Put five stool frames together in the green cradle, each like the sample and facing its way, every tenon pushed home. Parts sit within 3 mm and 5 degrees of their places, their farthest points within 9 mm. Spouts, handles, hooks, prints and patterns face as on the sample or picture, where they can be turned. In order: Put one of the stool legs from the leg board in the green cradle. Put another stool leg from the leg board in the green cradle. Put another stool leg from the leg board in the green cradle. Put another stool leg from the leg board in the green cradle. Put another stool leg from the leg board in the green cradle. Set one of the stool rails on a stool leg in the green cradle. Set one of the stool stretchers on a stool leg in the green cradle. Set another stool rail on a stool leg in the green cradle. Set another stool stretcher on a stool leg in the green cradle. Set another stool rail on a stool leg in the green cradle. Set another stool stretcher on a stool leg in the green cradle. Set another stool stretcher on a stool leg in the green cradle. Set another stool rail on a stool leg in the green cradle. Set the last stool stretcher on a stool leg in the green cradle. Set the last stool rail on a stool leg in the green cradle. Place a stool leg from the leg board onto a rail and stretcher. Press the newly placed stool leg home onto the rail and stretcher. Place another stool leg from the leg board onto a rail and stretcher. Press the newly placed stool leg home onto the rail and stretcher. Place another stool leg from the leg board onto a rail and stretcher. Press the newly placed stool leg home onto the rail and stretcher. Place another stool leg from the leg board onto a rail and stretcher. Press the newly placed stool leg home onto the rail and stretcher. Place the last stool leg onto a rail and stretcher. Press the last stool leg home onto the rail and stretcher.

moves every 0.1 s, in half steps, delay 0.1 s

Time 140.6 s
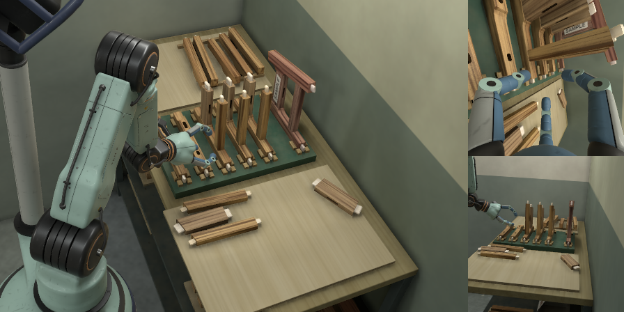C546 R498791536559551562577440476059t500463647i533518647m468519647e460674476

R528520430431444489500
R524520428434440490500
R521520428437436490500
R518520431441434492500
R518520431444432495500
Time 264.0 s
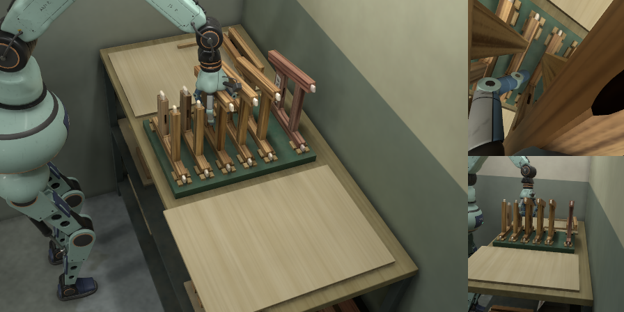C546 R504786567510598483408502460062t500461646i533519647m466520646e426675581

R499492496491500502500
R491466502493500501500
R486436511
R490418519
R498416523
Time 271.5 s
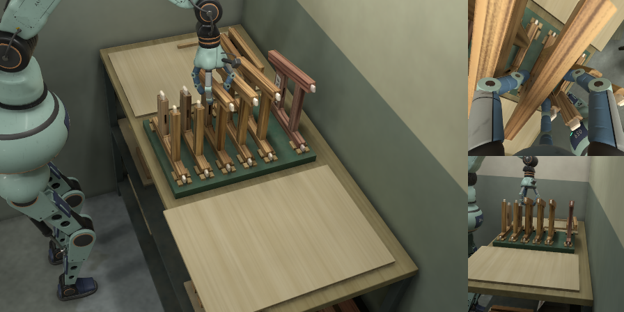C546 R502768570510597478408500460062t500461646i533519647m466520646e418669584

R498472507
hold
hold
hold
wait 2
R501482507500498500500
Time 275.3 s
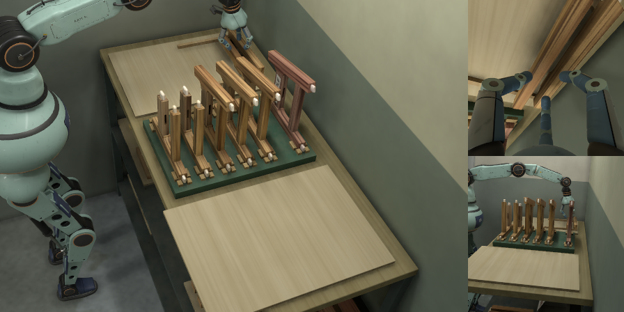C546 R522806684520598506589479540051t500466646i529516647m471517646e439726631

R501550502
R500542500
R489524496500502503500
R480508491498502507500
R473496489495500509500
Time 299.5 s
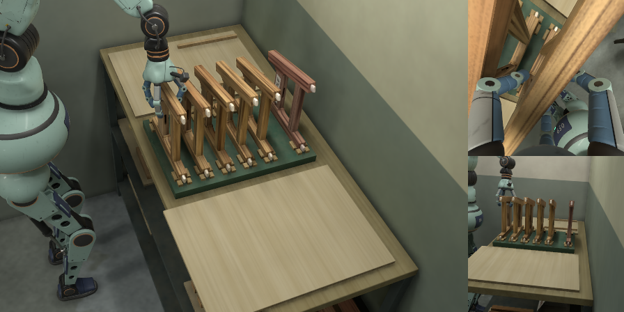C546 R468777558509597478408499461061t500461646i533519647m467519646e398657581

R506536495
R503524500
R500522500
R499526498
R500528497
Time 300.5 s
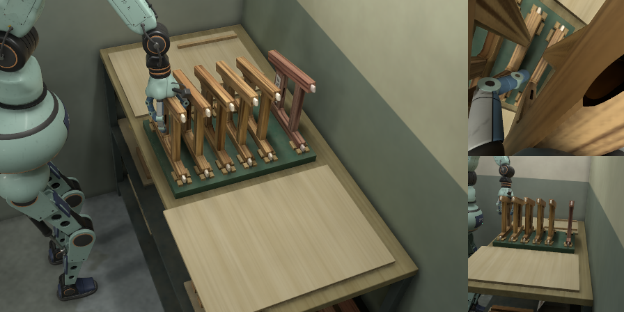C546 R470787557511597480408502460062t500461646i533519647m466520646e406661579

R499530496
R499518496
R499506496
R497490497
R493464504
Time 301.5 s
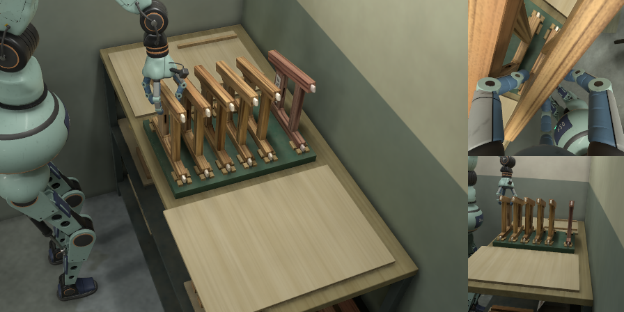C546 R468770561510597478408500460062t500461646i533519647m466520646e393656582

R499472508
R500492503
hold
hold
hold
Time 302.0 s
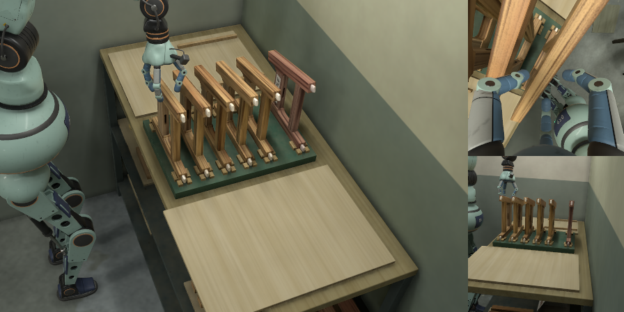C546 R468763562509597478408500461062t500461646i533519647m466520646e389654583

R494480499
R489458493
R478434477
R468422461
R465422451
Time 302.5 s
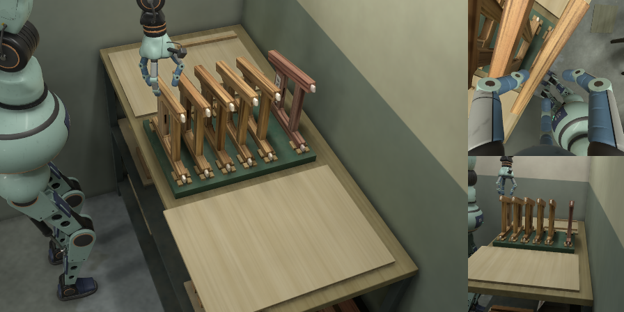C546 R465755560509597478408500460062t500461646i533519647m466520646e383653583

R465432448
R474450459
R483468473
R493486488
hold
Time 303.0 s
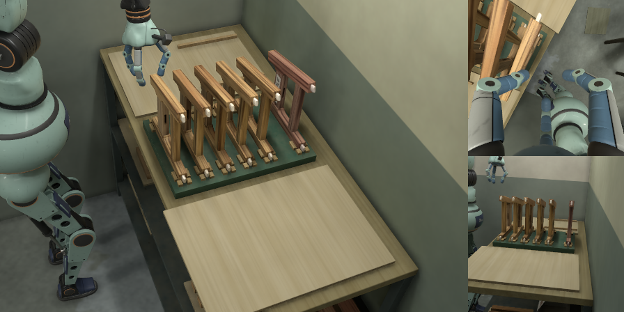C546 R458739549510597478408500461062t500461646i533519647m466520646e371651584

R500500500
hold
hold
hold
hold
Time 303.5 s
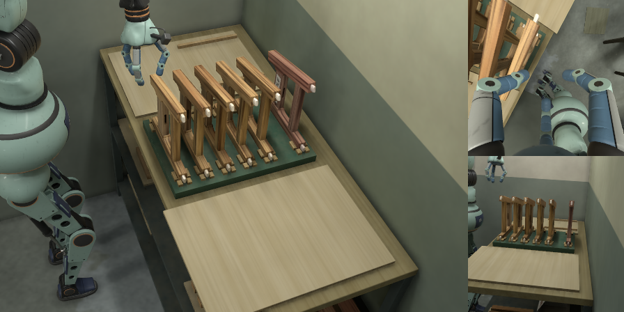C546 R457738549509597478408500461062t500461646i533519647m466520646e371651584

hold
hold
hold
hold
hold
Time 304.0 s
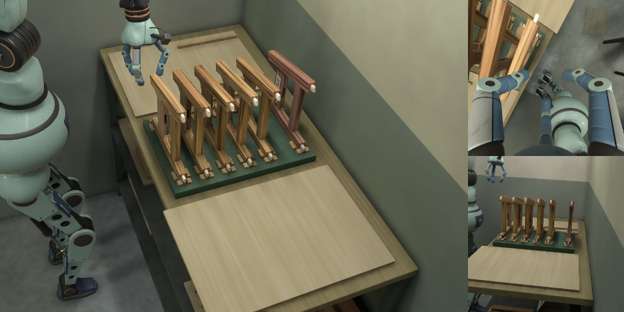C546 R457738549509597478408500461062t500461646i533519647m466520646e371651584

done
